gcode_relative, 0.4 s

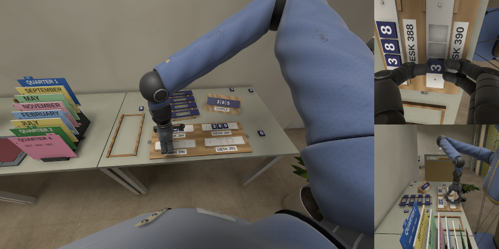R 481 100 38, 8 1 -100, -99 -8 -8, 29, tips 0 -28 159, 15 24 160, -15 24 160. Base. Head 1 50. Camera 133 -1 605, 64 1 -76, 1 -100 0

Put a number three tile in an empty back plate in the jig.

G91 G1 X0.9 Y-0.5 Z-10.3 A0.0 B0.0 C0.0 S14.3
